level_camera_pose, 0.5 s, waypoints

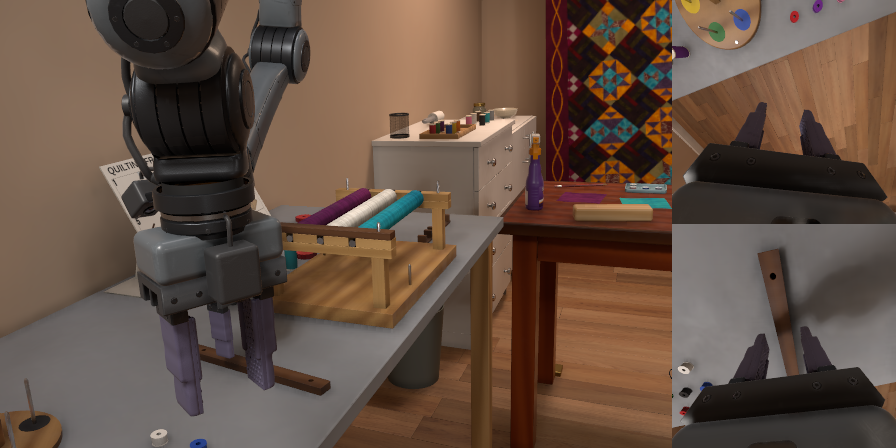R -173 418 909, 1 100 0, 55 0 83, 46. L -98 239 450, 0 100 0, 82 0 57, 48. Base. Camera 1262, -2 26 97, 100 6 0
R457605477501600500555500583046 L476560362500600500582500557048 B500500500

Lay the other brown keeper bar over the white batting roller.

R457612478500600501556499583046
